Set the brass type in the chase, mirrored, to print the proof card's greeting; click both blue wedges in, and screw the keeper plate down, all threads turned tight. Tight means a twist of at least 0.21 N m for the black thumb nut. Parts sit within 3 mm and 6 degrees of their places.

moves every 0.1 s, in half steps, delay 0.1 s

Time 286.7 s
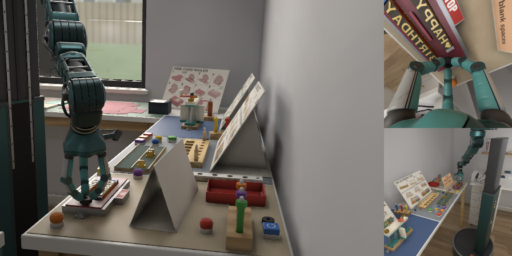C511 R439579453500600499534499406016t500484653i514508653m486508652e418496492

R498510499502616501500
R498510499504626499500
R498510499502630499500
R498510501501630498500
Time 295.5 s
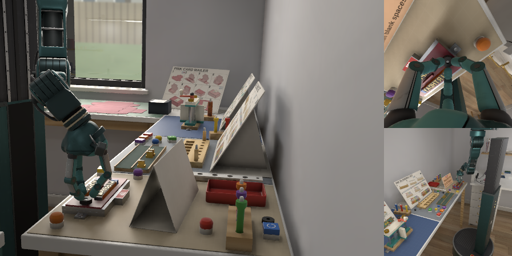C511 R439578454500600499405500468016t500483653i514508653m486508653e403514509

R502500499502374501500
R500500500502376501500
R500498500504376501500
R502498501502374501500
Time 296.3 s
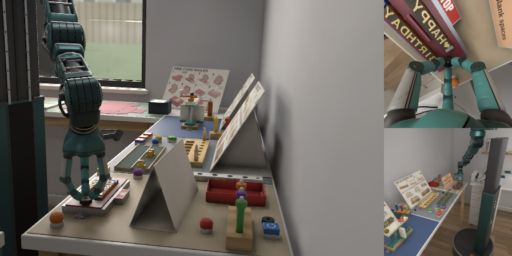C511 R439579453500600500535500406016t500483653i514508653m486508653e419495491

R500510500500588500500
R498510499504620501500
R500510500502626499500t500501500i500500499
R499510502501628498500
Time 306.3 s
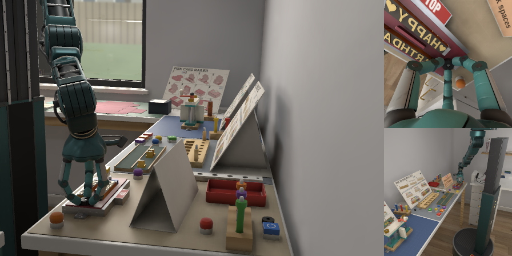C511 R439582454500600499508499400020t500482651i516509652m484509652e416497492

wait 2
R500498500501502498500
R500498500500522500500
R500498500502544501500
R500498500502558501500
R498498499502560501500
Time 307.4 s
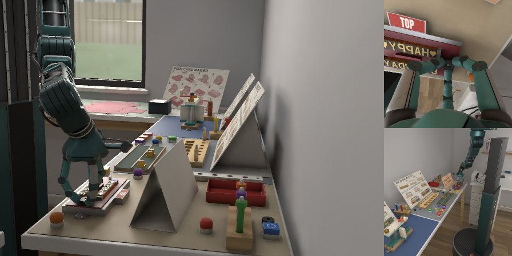C511 R439581454500600501452501412020t500482651i517510652m485509652e409505497

Ri466481476m530483478
hold
Rt500518490i473485483m524487485
R502496499t500506497i490495496m509495496
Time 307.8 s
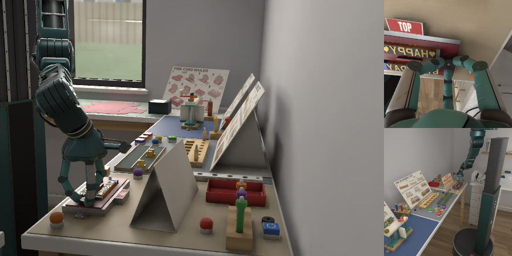C511 R439581454500600501450500413020t500482651i518510653m485509652e409505498

R502494499t500499500i501500500m499500500
R502494499t500499500
R502494499t500498500i501501499m499501499
R502494499
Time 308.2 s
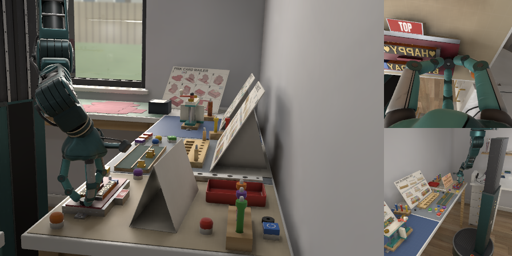C511 R439581454500600501449501414024t500481652i519511653m483510652e409505498

R500492500
R500490500t500499500m498501500
R500490500t500498501m498501501
R499492502m498501501
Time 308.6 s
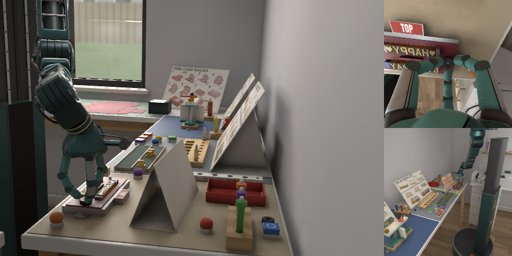C511 R439579453500600500449501414026t500479652i520511652m482510651e408506498

Rm498501501
R500500500t500499500
hold
hold
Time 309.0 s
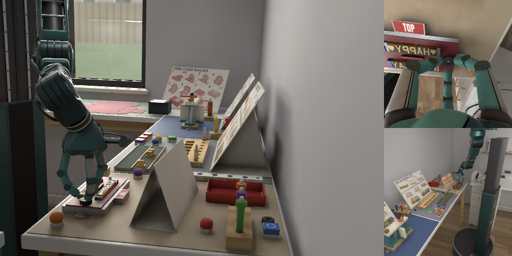C511 R439578454500600500449501414028t500478652i520511652m481511652e408506499

hold
R501486502500502500500t500497500i503501500m497502500
R507470506500508500500t500496500i503502500
R525460515500522500500t500497500
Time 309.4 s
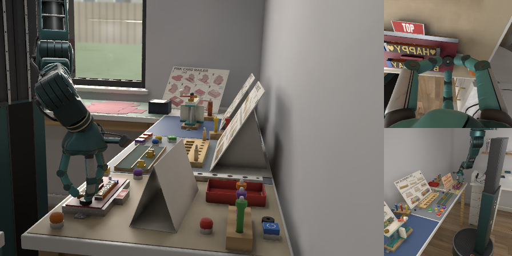C511 R440576453500600500448501415031t500476652i521512652m479512652e408507500

R545454527499540502500
R566440539499562502500
R582428549500578500500
R592420556501588498500
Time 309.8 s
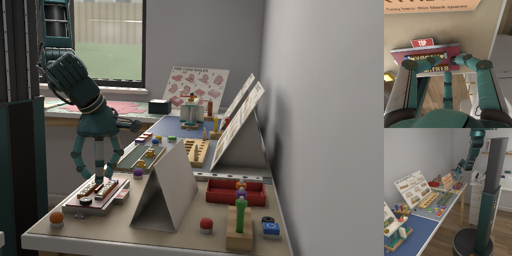C511 R450565459499600500422499437035t500474652i523513652m478513652e410513510

R594420559501588498500
R585426552501580498500
R573438545501570498500
R557452534501554498500
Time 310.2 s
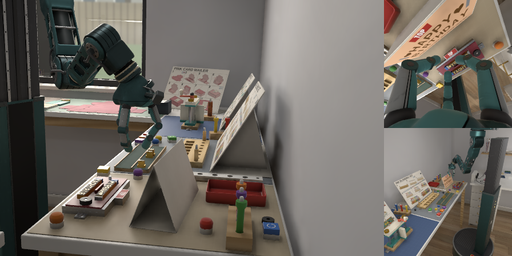C511 R468549470500600500400500491036t500474652i523513652m477513652e415516519

R541464524501540498500
R527476516500526500500
R514488510500514500500
R505494504500506500500
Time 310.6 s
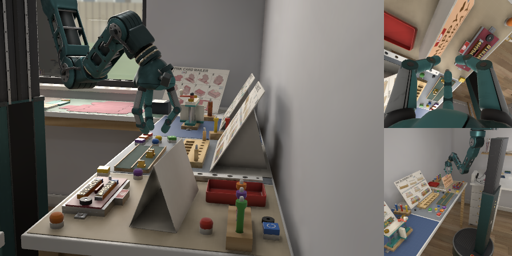C511 R476543475500600500401500517036t500474652i523513652m477513652e418516521

hold
hold
hold
B503500500
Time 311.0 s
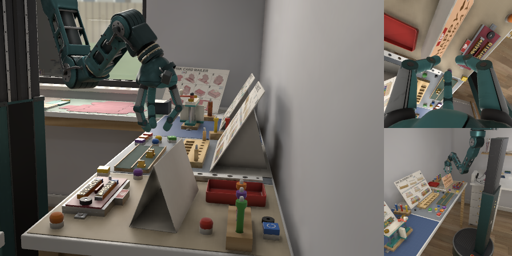C511 R476542475500600500402500518036t500474652i523513652m477513652e419516521

B512500500
B526500500
B540500500
B551500500
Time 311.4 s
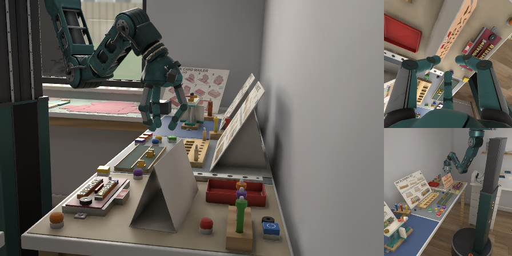C511 R484542473501600500402501518036t500474652i523513652m477513652e427516518

B559500500
B564500500
B566500500
B564500500
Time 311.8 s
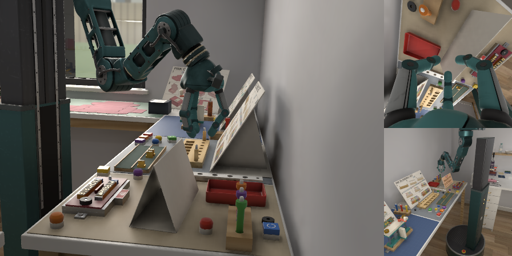C511 R509543463500600500402500518036t500474652i523513652m477513652e451516509

B560500500
B552500500
B541500500
B528500500
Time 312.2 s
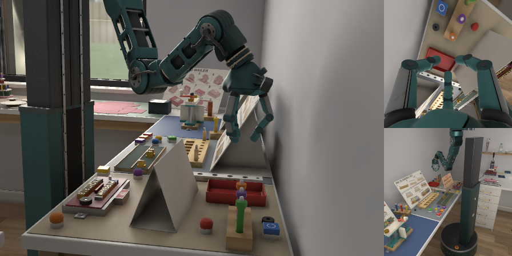C511 R531543456500600500402500518036t500474652i523513652m477513652e472516502

B515500500
hold
hold
hold
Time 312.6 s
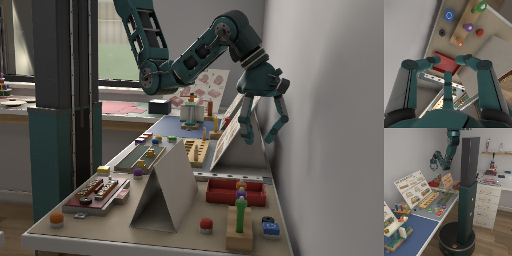C511 R533542455500600500402500518036t500474652i523513652m477513652e476516500

hold
hold
hold
hold
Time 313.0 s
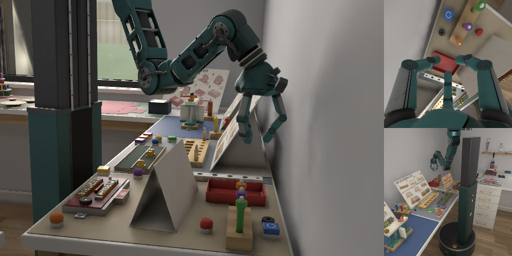C511 R534543455500600500402500518036t500474652i523513652m477513652e475516500

hold
hold
hold
hold
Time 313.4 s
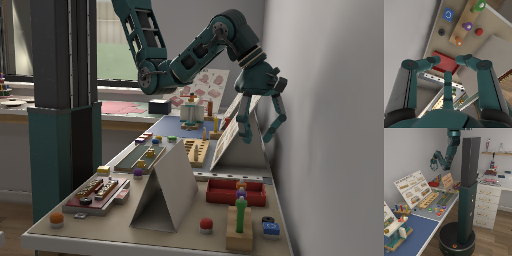C511 R533542455500600500402500518036t500474652i523513652m477513652e475516500

hold
hold
hold
R503520497
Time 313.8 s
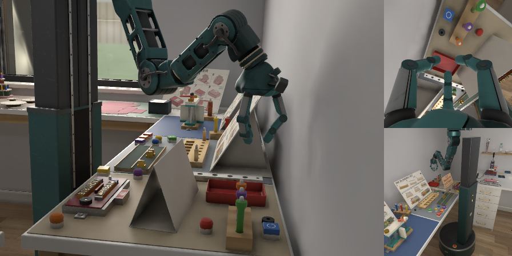C511 R533542455500600500402500518036t500474652i523513652m477513652e475516500

R511546491
R524582482
R532608475
R532624474
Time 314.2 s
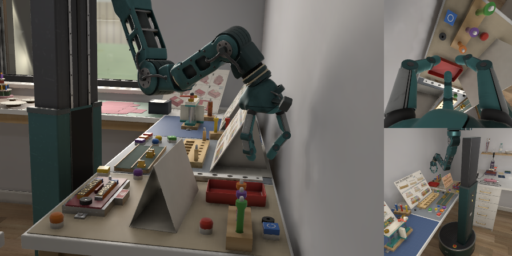C511 R537557452500600500402500518036t500474652i523513652m477513652e476516501

R530622475
R522602481499502498500
R520576487499502498500
R519552493t500495501
